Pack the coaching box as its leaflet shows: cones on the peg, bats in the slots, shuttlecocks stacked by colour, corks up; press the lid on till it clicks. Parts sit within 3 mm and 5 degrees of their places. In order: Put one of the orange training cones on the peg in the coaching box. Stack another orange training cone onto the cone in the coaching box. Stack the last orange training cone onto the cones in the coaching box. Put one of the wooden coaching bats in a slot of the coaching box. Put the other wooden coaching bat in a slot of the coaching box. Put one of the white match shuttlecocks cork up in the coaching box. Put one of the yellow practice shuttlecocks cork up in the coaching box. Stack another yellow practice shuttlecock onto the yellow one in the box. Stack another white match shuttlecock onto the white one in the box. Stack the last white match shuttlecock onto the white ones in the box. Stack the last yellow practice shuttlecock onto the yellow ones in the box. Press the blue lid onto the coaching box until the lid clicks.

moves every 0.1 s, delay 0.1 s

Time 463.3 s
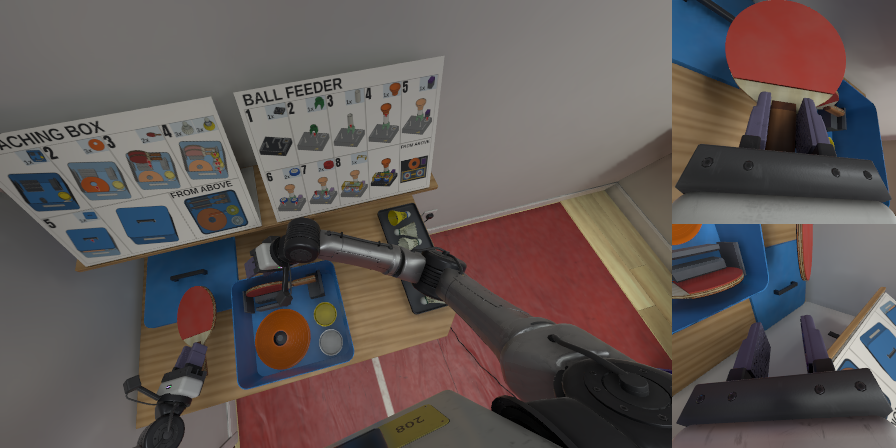C567 R449653284428567481437426478036e560645281 L409681242498541591584451523029e374602157 E479567

R494493496497503502500 L544466533505500488500
L541468531504500491500
R500500500500500500500 L532475523503500495500
L521483516502500498500
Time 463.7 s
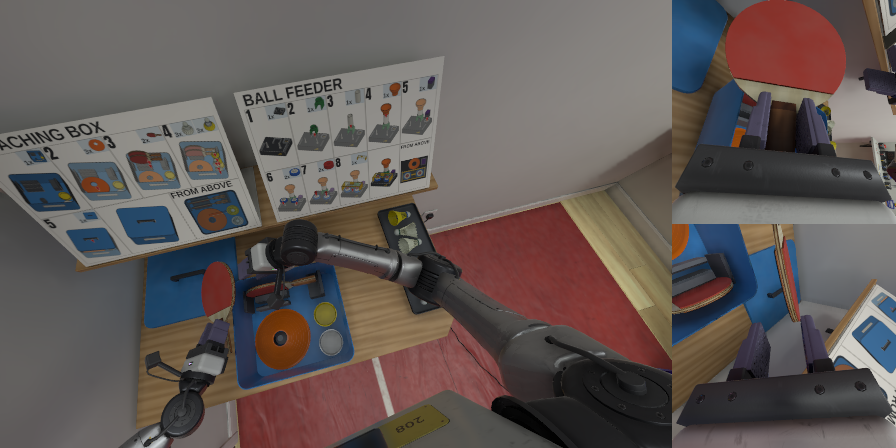C567 R447650283426564481438423484036e558646279 L428667256504535594575437520029e376609161 E479567

L510491507
L503497502
L500500500
hold
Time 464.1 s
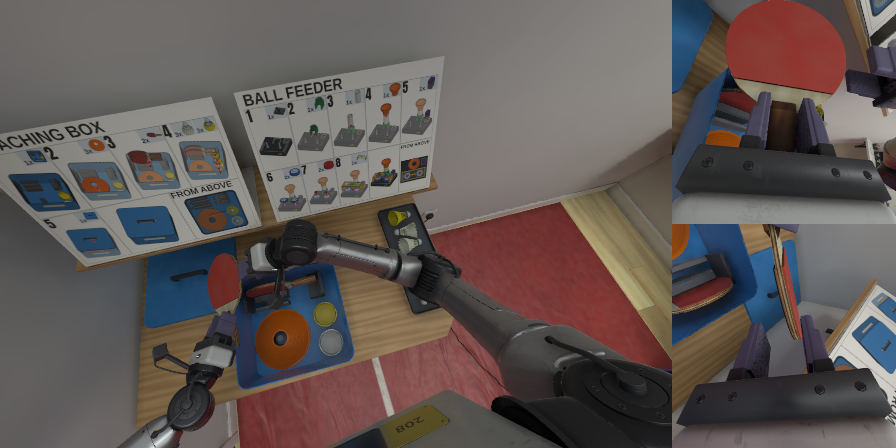C567 R447650283426564480438423484036e558646279 L431664258504534594574436520029e378612163 E479567

R499500500
R493503498503497502500
R486507496505495503500
R484510495504496502500
R485510496
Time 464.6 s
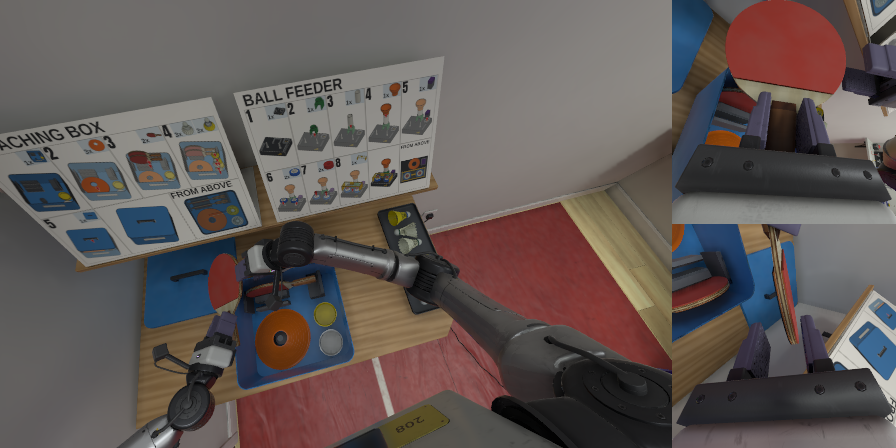C567 R444652282425563480440423479036e556646279 L431664258504534594574436520029e378612163 E479567

R487509497e491500499
R490508498
R493506499
R495505498
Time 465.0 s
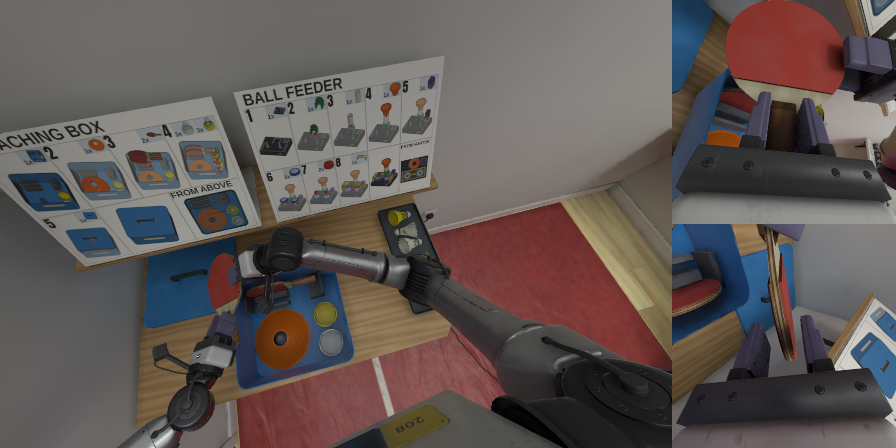C567 R438655280425563480441423476036e552646278 L431664258504534594574436520029e378612163 E479567

hold
hold
R500499500500500501471
hold
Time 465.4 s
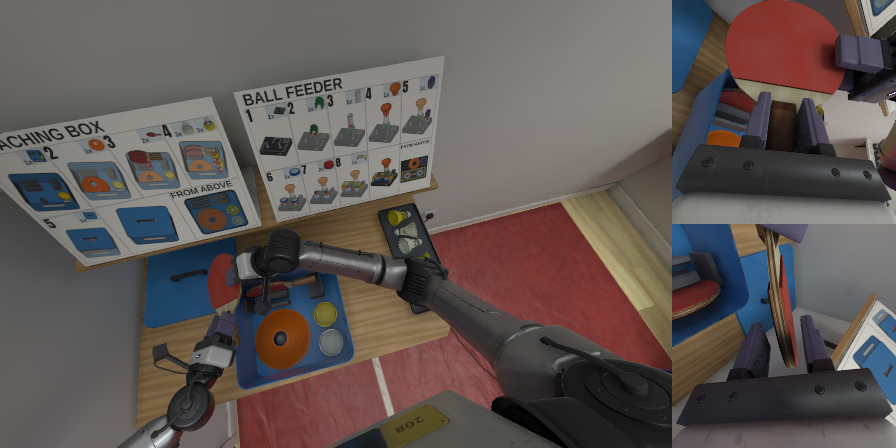C567 R437657280425563480441423476036e550646277 L431664258504534594574436520029e377612163 E479567

R500500500500500500500
hold
hold
hold
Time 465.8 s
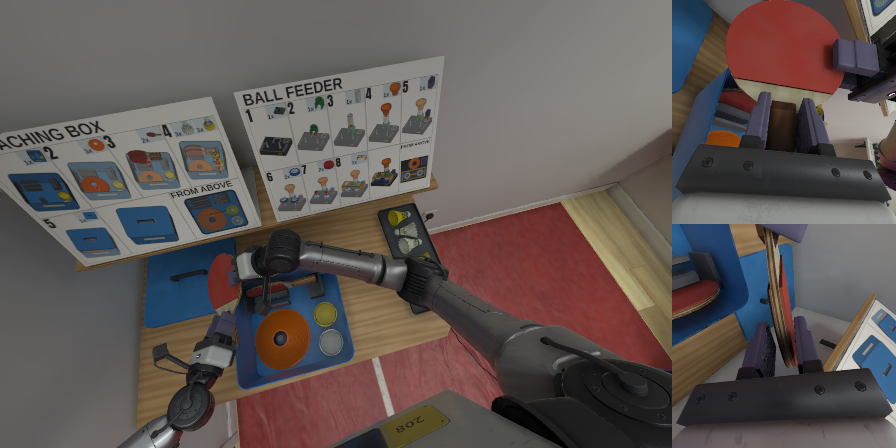C567 R437657280425563480441422476019e551646277 L431664258504534594574436520029e377612163 E479567

hold
hold
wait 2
L500499500500501499523
hold
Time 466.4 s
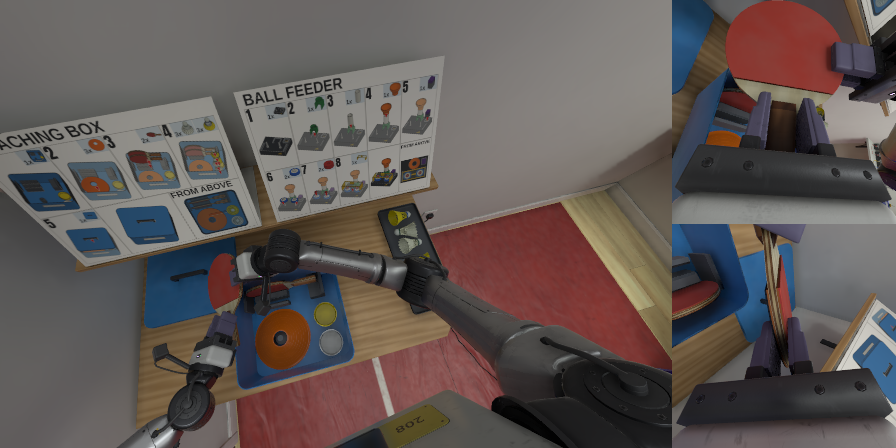C567 R437657280425563480441423477012e550646277 L431664258504534594574436520029e378612163 E479567

hold
hold
hold
hold
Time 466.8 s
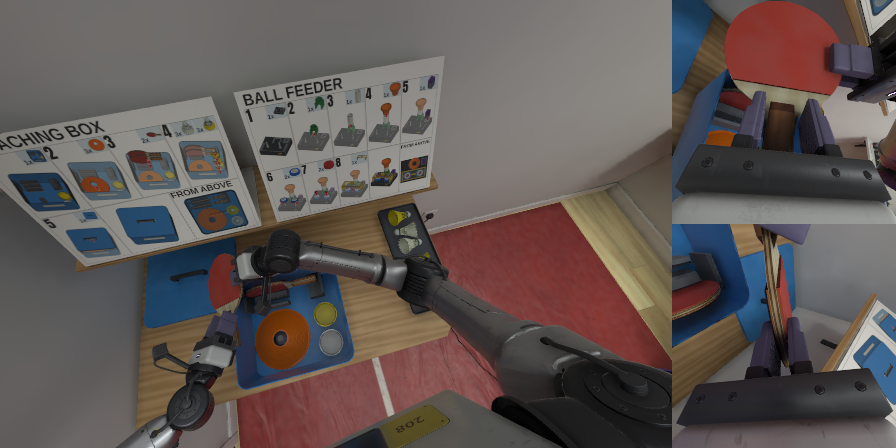C567 R437657280425563480441423476012e551646277 L431664259505534594574436520042e377612163 E479567

hold
hold
L500498494
L499494484
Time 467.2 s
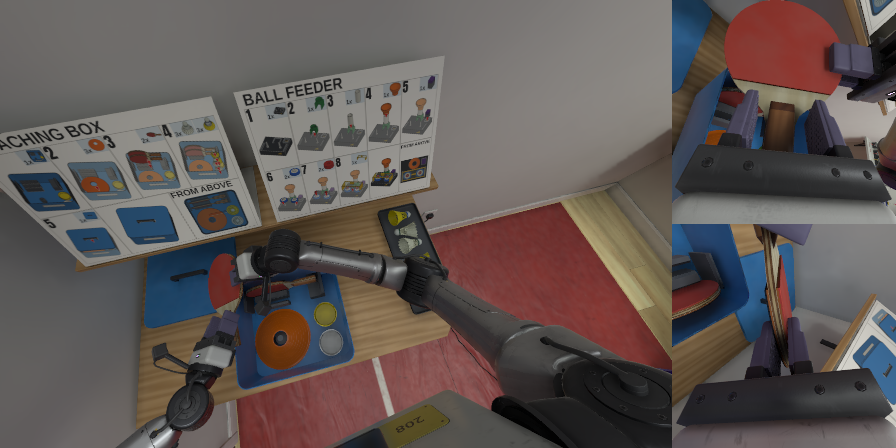C567 R437657280425563480441423476012e551646277 L431664258505534594574436519052e377612163 E479567

L497491473500499500484
L496488466
R501500499503498499500 L492490474
R503500497508494497500 L484496494
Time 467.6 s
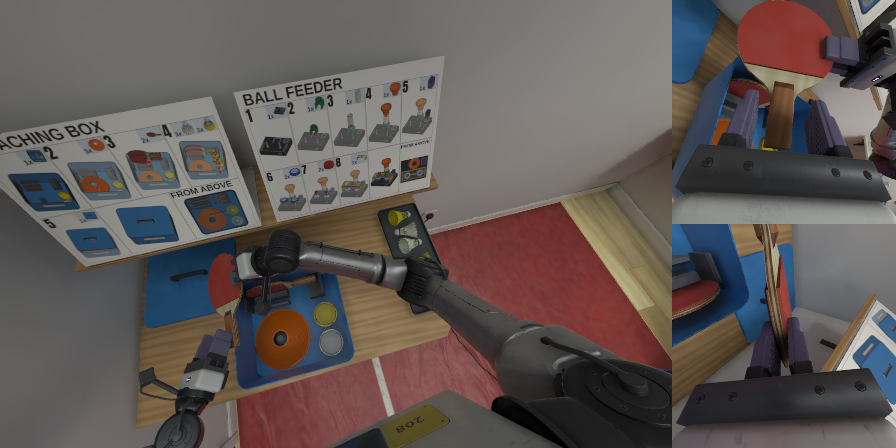C567 R437657280425563480441423476012e551646277 L430660246504534594574436520052e375604158 E479567

R505499496514488493500 L476503516
R506500497521482490500 L469508530
R506500497525476488500 L469509532
R507500496525473486500 L476507525
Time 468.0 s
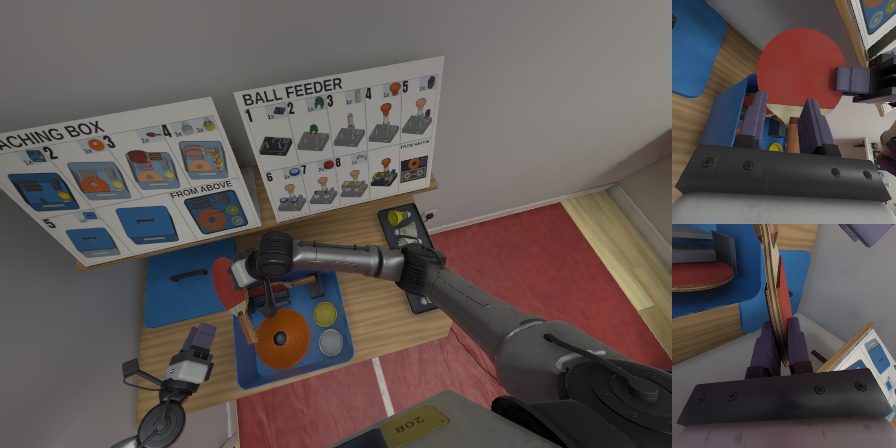C567 R439657278437576483442440446012e549641283 L419662254504534594574436520036e373600159 E479567

R508500495523471484500 L486504514
R508500495521469484500 L494502505
R507499496519467484500 L498500501
R508499496516467483500
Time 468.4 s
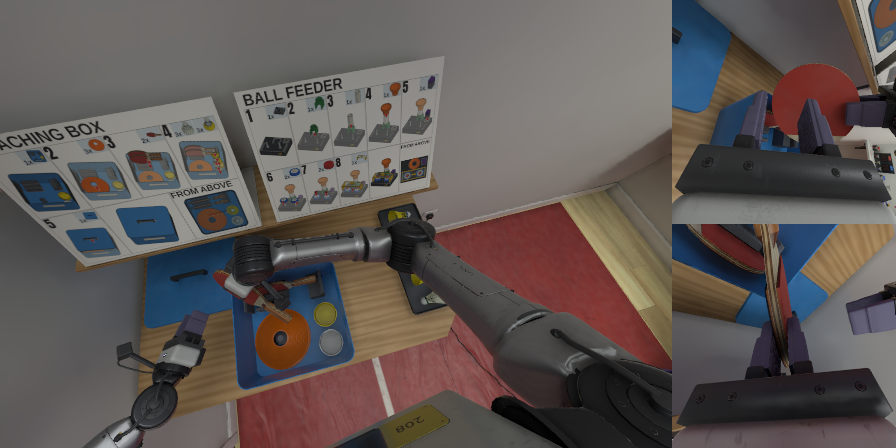C567 R443657276463593490466476409012e540629294 L414663259504534594574435520036e373601161 E479567

R508498496513467482500
R508498496511468482500
R507498496508473485500
R506498496504481490500
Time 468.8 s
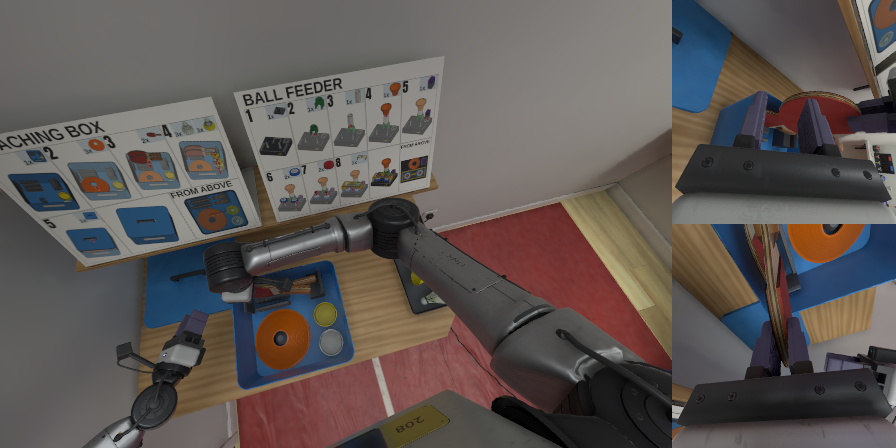C567 R446657275492600498510499401012e529617299 L414663259504534594574436520036e373601161 E479567

R504499496502489494500
R502499498
hold
hold
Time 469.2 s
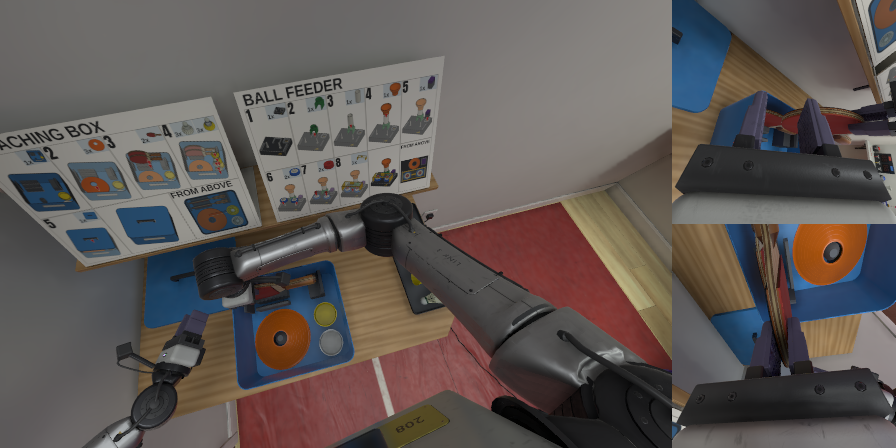C567 R448656273500600500524500403012e525613299 L414663259504534594574436520036e373601161 E479567

hold
R500511500
R500525501
R500541500e502513492
R500550500
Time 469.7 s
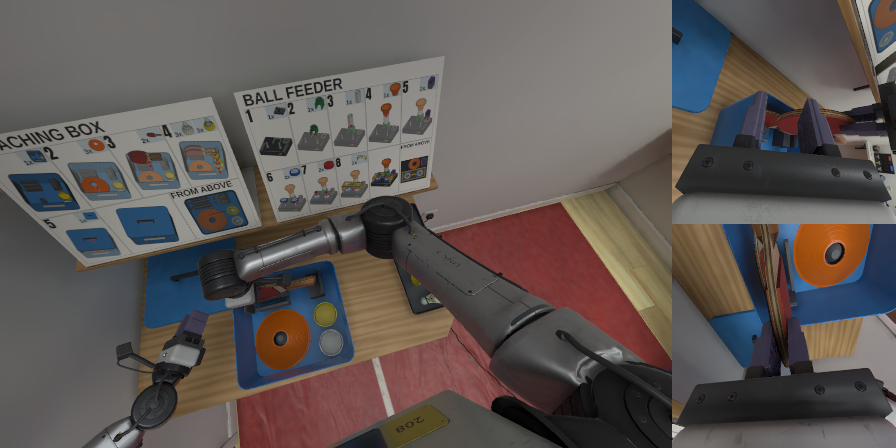C567 R448662274500600500524500403012e526616298 L414663259504534594574436520036e373601161 E479567

R500554500
R500553500
R500546500
R500538500
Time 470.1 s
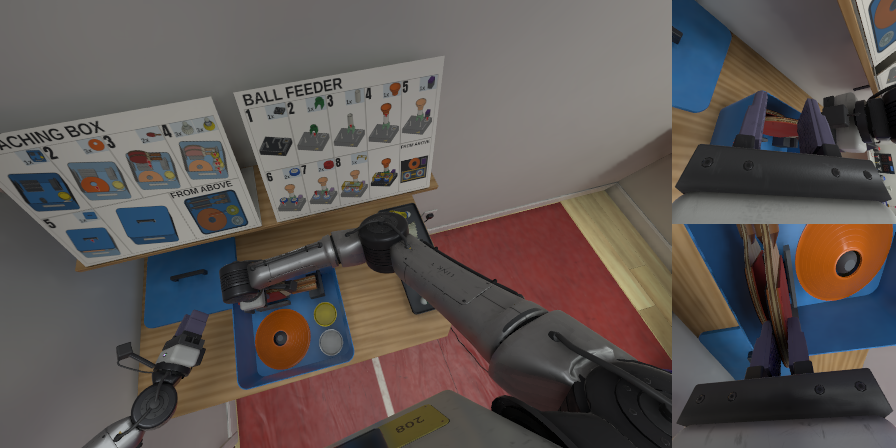C567 R448684274500600500524500403012e526624292 L414663259504534594574436520036e373601161 E479567

R500529500
R500522500
R499515500
R500512500
